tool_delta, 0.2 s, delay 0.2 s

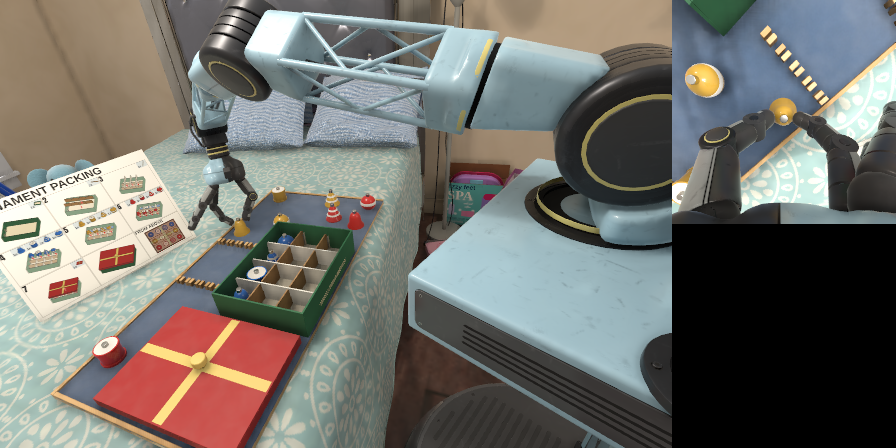R -353 502 884, 8 96 -26, -92 -3 -39, 23, tips 0 -25 176, 30 125 157, 0 22 178, -30 124 157. Base. Camera 570, -6 54 84, 99 12 0

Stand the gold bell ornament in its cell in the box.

R500500500500500500497t500502500i500500500m500497500r500500501
